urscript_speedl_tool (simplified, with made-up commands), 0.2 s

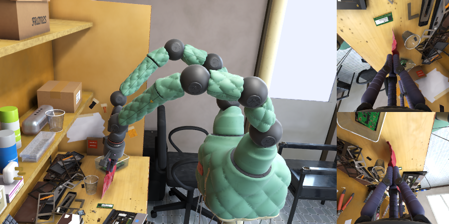R -196 660 1210, 0 97 -24, 95 8 31, 2. L -192 669 1068, -16 96 22, -96 -11 -24, 3. Camera 829, 3 35 94, 100 -8 0

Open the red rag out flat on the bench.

right: speedl(in_tool([-0.008, 0.127, 0.117, 0.13, 0.05, -0.04]), a=5)
right: rq_move(255)
left: speedl(in_tool([0.047, -0.126, 0.094, -0.13, -0.04, 0.02]), a=5)
left: rq_move(255)
